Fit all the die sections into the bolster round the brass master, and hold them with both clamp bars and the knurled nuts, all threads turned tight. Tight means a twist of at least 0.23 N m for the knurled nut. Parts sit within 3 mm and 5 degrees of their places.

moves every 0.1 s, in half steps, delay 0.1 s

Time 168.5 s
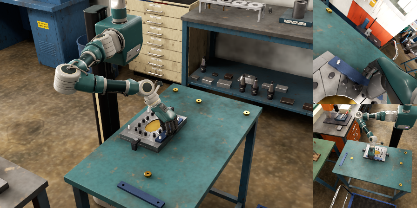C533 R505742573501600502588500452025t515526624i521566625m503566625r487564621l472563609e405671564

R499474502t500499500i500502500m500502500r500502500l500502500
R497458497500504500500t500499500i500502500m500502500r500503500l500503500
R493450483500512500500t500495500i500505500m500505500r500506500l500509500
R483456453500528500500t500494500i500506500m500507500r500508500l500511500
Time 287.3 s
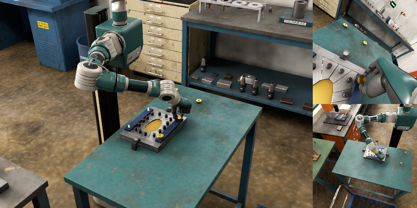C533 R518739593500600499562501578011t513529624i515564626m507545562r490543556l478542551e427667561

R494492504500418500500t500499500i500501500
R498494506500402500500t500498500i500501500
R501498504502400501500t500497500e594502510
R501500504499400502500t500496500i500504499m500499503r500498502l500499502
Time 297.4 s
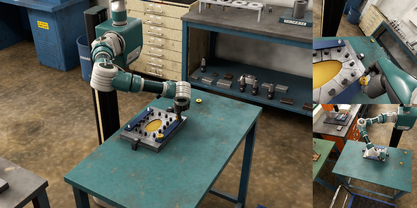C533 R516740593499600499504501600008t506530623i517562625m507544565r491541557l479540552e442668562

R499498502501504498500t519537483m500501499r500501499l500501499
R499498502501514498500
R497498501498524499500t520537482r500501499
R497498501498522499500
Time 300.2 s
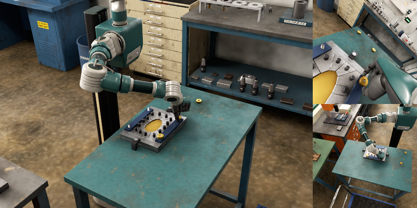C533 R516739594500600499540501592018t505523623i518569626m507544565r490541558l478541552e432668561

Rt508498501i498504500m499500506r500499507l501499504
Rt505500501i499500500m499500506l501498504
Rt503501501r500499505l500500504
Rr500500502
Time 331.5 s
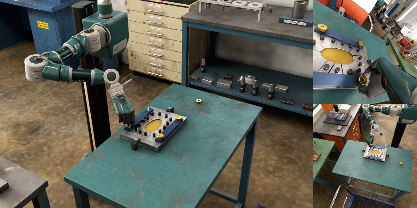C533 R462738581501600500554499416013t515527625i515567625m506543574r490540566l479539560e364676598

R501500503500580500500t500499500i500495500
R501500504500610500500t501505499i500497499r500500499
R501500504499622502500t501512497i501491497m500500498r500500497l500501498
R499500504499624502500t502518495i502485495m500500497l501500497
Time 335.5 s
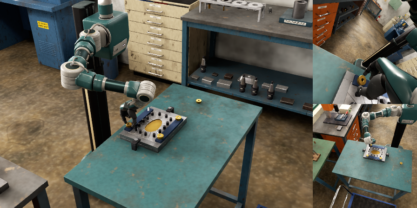C533 R462739581501600500417501555020t515522625i515571626m506544572r490540562l479539557e405678585

R497498503497376501500m500500502r500500502l500500502
R497498503498376499500r500500502
R497500501498376499500r500500502
R497500501498378499500
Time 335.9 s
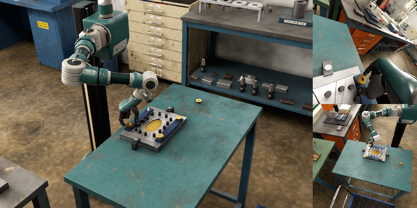C533 R462738581501600500404501471020t515522625i515571626m507543574r490540565l478539560e406674585

R499498502498378499500
R499498502500378500500
R499498502500378500500
R497500501498378499500e382504532
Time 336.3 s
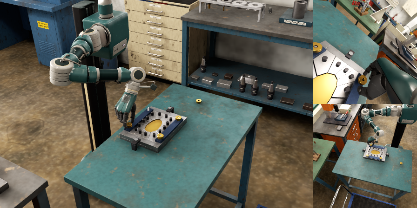C533 R462738581501600501461501408020t515522625i515571626m507543574r490540566l478539560e394674586

R497502501499378497500e372512548
R499502502499380497500
R499502502499400497500
R500498500499442497500
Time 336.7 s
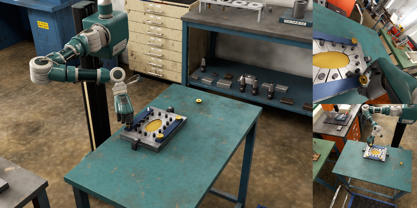C533 R462739581500600500543500410020t515522625i515571626m507543574r490540566l478539560e370676594

hold
hold
hold
R497500501501502498500t500506500i500495500
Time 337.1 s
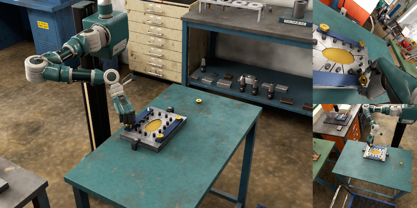C533 R462739581501600500557500418020t515522625i515571626m507543574r490540566l478539560e364677598

R497500501501504498500i500494500
R499498502500514500500t500506500i500494500
R499498502500530500500t500505500i501494500
R501500503500564500500t500503499i500495499
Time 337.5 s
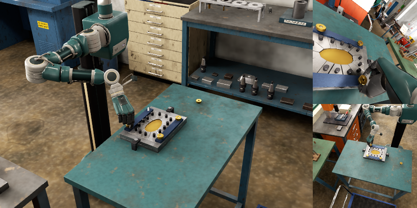C533 R462739581502600500548500412012t515528625i515566626m507543574r490540566l478539560e366676597

R501500503502600501500t501510497i501490497m500500498r500500498l501500498
R501500503501618503500t502516495i502484494m500500497r500500497
R501500504501624503500t503518494i503483494m500500497r500500497l501500497
R501498504499624504500t504519494i503483494m500500497r500500497e614494467
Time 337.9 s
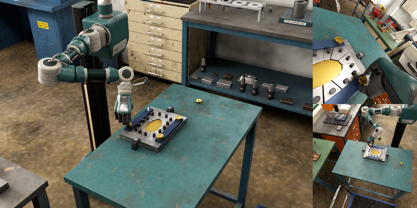C533 R462739581502600501485501401011t514528624i515564625m507544572r490540563l479539558e380676590

R501498504499624504500m500500497r500500497l501500497
R501498504501624503500m500500497r500500497
R501498504502624501500m500500497r500500497l500500498
R502498505502624501500m500500497r500501497l500500498
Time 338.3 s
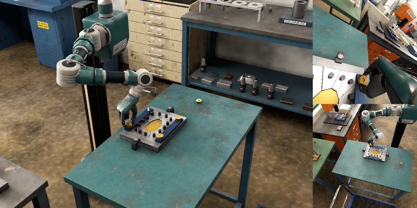C533 R461739581502600500410502457010t514529624i516564625m507544568r490540560l479539554e403676585

R502498505501624503500
R501498503502624501500m500500497l500501498
R501498503502624501500
R501498503502622501500t502517495m500501497r499501499
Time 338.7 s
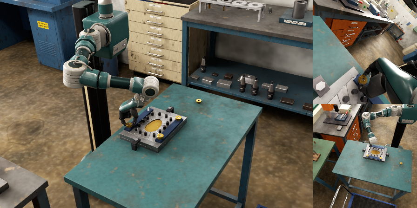C533 R462740581501600499405501532010t515529624i516565625m507544565r491541557l479540552e408676585

R501498503500622500500
R499498502500622500500r500501499l500501499
R499498502501624498500
R499498502501622498500
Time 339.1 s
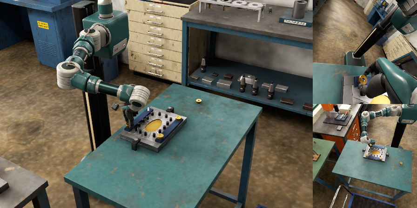C533 R462740581500600499464500593011t516529624i516564625m507545563r490542557l478541552e401678585

R499498502500622500500r499502499
R499498502502622501500
R499498502500624500500
R497498503500622500500
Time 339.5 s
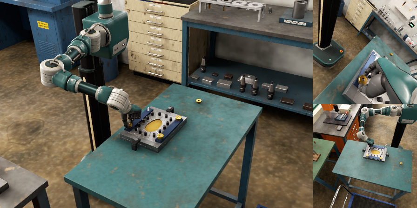C533 R462740581500600500557500582011t515529624i516564625m507545563r490543556l478541551e378676591

R499498504501614498500
R499498504501574498500
R501498504499530497500
hold
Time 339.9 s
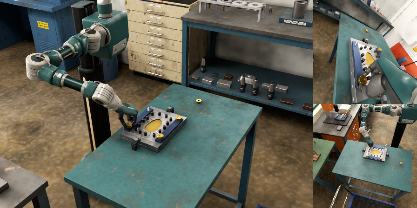C533 R462740581501600501592499540011t514529624i516564625m507545563r490543556l478541551e366673597

R501498504
R501498504500496500500t503514496i502487496
R501498504500488500500t501505499i501496499
R501496504500472500500t500499500i500501500
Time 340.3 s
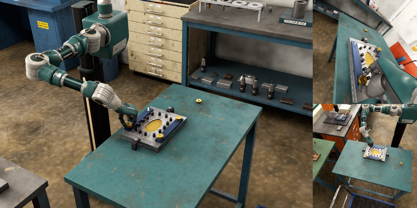C533 R462740581501600501591499542011t515528624i516564625m507545563r490543556l478541551e366673597

R500494506498434499500i500501500
R501494504498400499500t500499500i500502500
R501496503498380499500t499498500i500502500
R501498503500376500500t499497500i500504500
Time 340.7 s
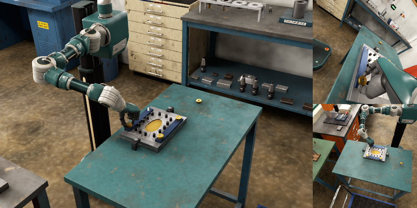C533 R462739581501600500559499581016t516525625i516567625m507545563r490543556l478541551e374675592

R501498504500376500500i500503500
R498498506500376500500m500499504r500498504l500500502e600512476
R496498505498376499500m500499506r500499503l500499503
R497498503497376501500i499501500m500500506r500498507l501498506
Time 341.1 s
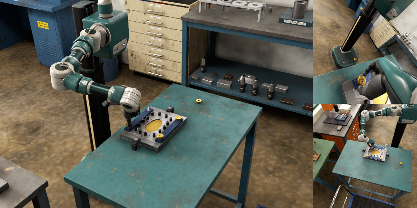C533 R462739581502600501476500597019t515523625i516570625m507544565r490542558l478541552e394679586

R497498503497376501500m499500506r500500504
R499498502497376501500m499500505r500500504l500500503e546482495
R499498502498376499500m500500502r500500502l500500502e531466496
R499498504498376499500m500500502r500500502
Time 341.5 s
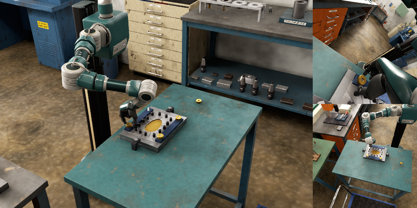C533 R462739581502600501406502534019t515523625i515571625m506544572r490541564l478540558e407676585

R497500503496376499500m500500502
R497500501496378499500r500499501l501500501
R497498501498378499500
R499498502498378499500r500499501
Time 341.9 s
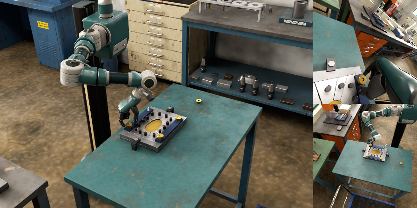C533 R462739581502600500409502459019t515523625i515571625m506543574r490541565l479539559e405675585

R497500501498378499500
R497500501498378499500
R499500502499376497500
R499500502499378497500
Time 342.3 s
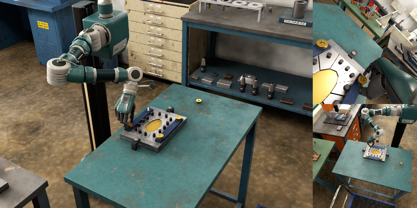C533 R462739581501600501472501404019t515523625i515571625m506543574r490540566l479539559e390675587

R499502502499380497500
R499504502499386497500
R499502502497424497500
R498498499499468496500
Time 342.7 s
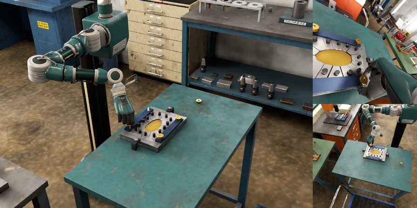C533 R462739581500600501551501414019t515523625i515571625m506543574r490540566l479539559e368675596

hold
hold
R499500502498502499500t500503500i500498500
R499498502497504501500t500506500i500495500
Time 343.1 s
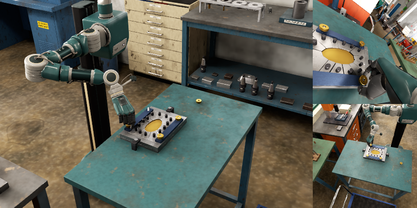C533 R462739581502600501557500418019t515523625i515571625m506543574r490540566l479539559e364675598

R499498502497512501500i500495500
R500498500500528500500t500505500i500495500
R499500502502566501500t500501500i500495500
R501500503502602501500i500497500
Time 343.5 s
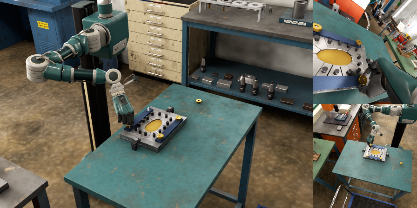C533 R461739581501600501536500407012t514528625i515566626m506543574r490540566l479539559e369675595

R501500503499622502500t501506498i500494498
R501500504499626502500t502512497i501490497m500500497r500500497l500500498
R501500504499626502500t503517496i502487496e613504468
R501498504499626502500t503516496i502487496m500500497r500500497l501500497
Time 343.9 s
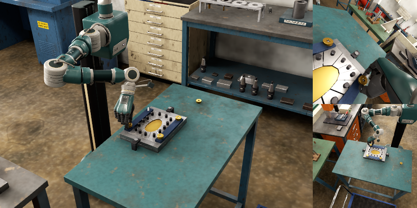C533 R462740581502600500453501412011t513528624i515565625m506544572r490540563l479539558e392677587

R501498504501626503500m500500497r500500497e583500487
R501498504501628503500m500500497l501501498e567490492
R501498504501628503500t504514496m500500497r500500497l500500498e551480495
R502498505502626501500
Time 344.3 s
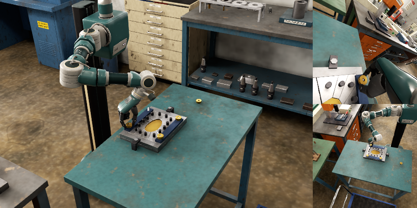C533 R461740581501600499404501471011t513529624i515565625m506544569r490540561l479540555e404676585

R501498503500626500500m500500497r500501497l500500498
R501498503500626500500
R501498503502626501500i502486496m500500497r500501498l500501498
R499498502503626499500
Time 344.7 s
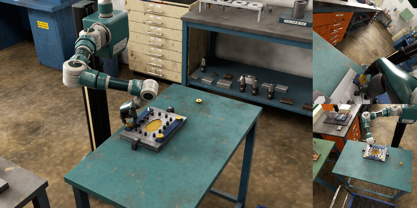C533 R462740581500600498417501556010t515529624i515565625m506544566r490541558l479540553e407676585

R497498501501628498500m500501498r500501498l500501498
R497498501501628498500
R497498501501626498500
R497498501501618498500
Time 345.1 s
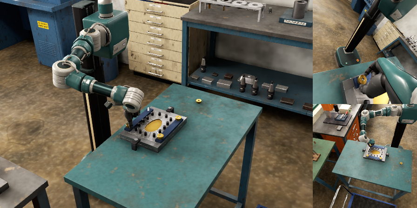C533 R462740581500600499491501600010t512529624i515564625m506545563r490542556l478541551e396677586

R497498503501578498500
Rt509514497i501489497m500500499r499501500l500501500
Rt512514497
R497498503500502500500
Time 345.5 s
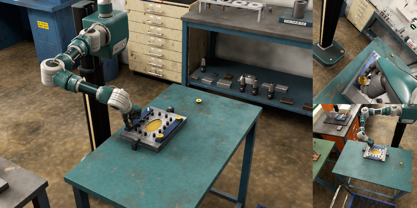C533 R462740581500600500535500594010t508529624i515563625m506545563r490542556l478542551e384676589

hold
hold
R497498503501490498500t508512497i501492498
R499496504500478500500t500504499i500497499
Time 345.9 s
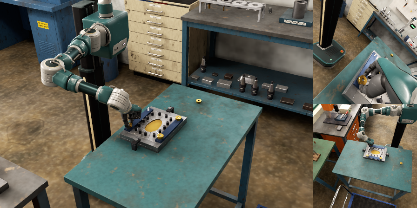C533 R462740581500600500535500593011t513528624i515564625m507545562r489543556l478542551e383676589

R499494504500462500500t496500500i500500499
R499492504498448499500t496499500i500501500
R499492504499432497500t497499499i500501500
R501496504498420499500t499498499i500502500
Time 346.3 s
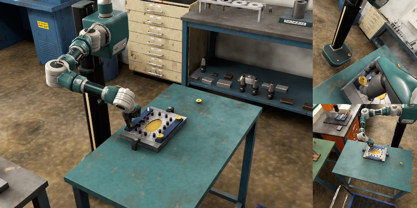C533 R462739581501600500507500600014t510526625i515566625m507545562r489543556l478542551e389677587

R501502504500416500500t501495500i500504500m500500502r500499501l500499501
R499506502499420502500t503496500i500504500m500499506r501497503l500500503
R497506501499448502500t504498500m500499508r500498506l500499504
Rt504500500m500499507r500499504l501498506
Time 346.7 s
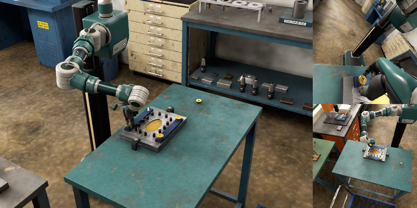C533 R462740581501600500452501588020t511522624i515570625m507544566r490540558l477542553e400678585

Rm500500502r500500503
R499498504500500500500m500500502r500500502l501500502
Rt501503500i500498500m500500504r500500504l501499502
Rt501505500i500496500r500500504
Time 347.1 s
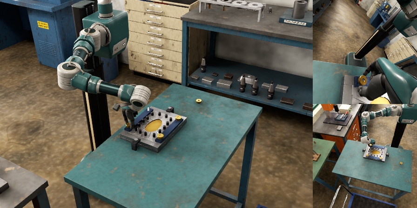C533 R462740581500600500449500586019t514523624i515570625m507543572r490540563l478540558e402678585

R499496502497498501500
Rt500504500i500496500
Rt500503500i500496500
Rt500499500i500496500
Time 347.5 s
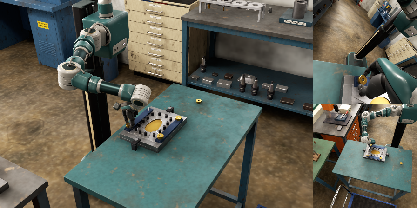C533 R462739581500600499448501585012t515527624i515566625m507543575r490540566l479539559e402678585

R499498504500502500500t501505499i501495499m500500499
R499498504500510500500t502520494i503482494m500500497r500501498l500501498
R497500501500520500500t503533487i505470487r500500497l501500497
R497498501500530500500t504536484i506467484m500500497r500500497l501500497
R497498501500536500500t505536484i505466483m500500497r500500497l501500497
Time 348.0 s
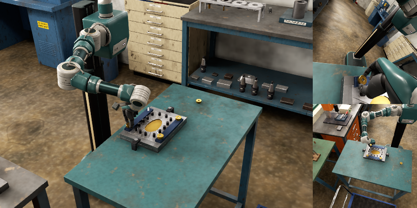C533 R462740581500600499454501589010t514529624i516564625m507543572r490540564l479539558e401678585

R497498503498540499500t507535484i505466483m500500497r500500497
R497498503499540497500m500500497r500500497l500500498
R497498503501536498500t511535484m500500497r500500497l500500498
R497498501500530500500
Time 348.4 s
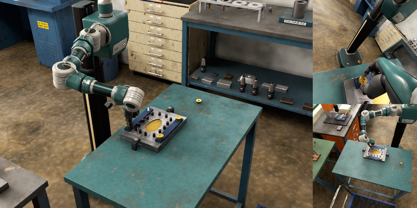C533 R461740581500600499482501598008t508530623i517563625m507543568r490540560l479539554e394678586

R499498502500518500500t515535484m500500497r500501497l500501498
hold
Rt517535484i505467484m500501497
hold
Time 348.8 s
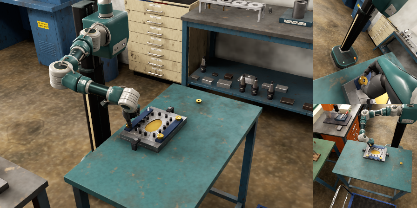C533 R461740581500600500492500600008t507530623i517563625m507543565r490541557l479540552e393678586

R499498504498504499500t517536484r500501499l500501499
R497498503498514499500
R495498502500524500500
R495498502500520500500t517536483i505468484m500501499r499502499l500501500
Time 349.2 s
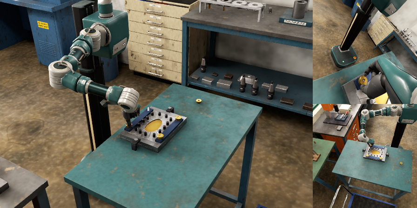C533 R461740581500600499496501600009t509530623i516563625m507544563r490541557l478541551e392678587

R497498503500510500500
Rt518537483
hold
R497498503500504500500t519537482i505468484
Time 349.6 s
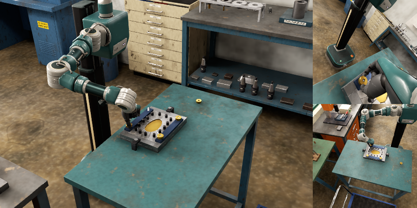C533 R461740581500600499504501600009t509530623i517563625m507545562r490543556l478542551e390678587

R497498503500516500500
R497498503500526500500
R497498503500520500500
R497498503500510500500t520537482i506469485
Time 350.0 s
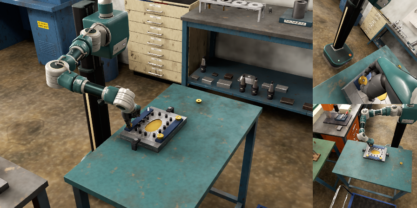C533 R461740581500600500513500599010t510529624i516563625m507545562r490543556l478542551e388677588

hold
hold
R499498504500516500500
R499498504500526500500
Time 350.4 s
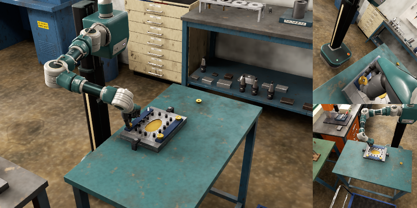C533 R461740581500600500516500599010t511529624i515563625m507545562r490543556l478542551e387677588

R499498504500522500500
hold
hold
Rt514529489i504476491
